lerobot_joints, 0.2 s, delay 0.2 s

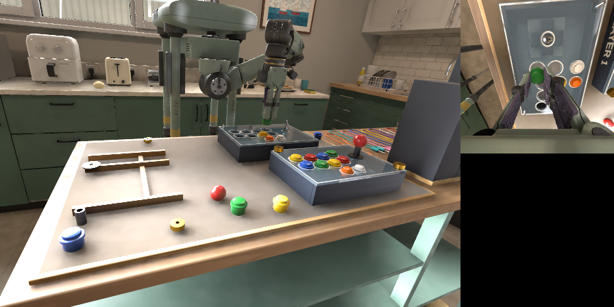R joints -90 111 63 130 57 95 -132, 522 90 126, 0 0 -100, 100 -8 0, 23. Torso joints 608. Base. Camera 1236 -357 305, -85 38 -38, 38 92 8
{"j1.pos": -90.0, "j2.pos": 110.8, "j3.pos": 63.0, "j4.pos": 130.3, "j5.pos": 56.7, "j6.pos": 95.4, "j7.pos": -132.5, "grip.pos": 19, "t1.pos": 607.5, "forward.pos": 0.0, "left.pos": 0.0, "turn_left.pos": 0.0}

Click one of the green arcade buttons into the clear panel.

{"j1.pos": -90.3, "j2.pos": 109.7, "j3.pos": 65.9, "j4.pos": 132.4, "j5.pos": 59.4, "j6.pos": 93.3, "j7.pos": -132.8, "grip.pos": 11, "t1.pos": 607.5, "forward.pos": -0.1, "left.pos": 0.0, "turn_left.pos": 0.0}
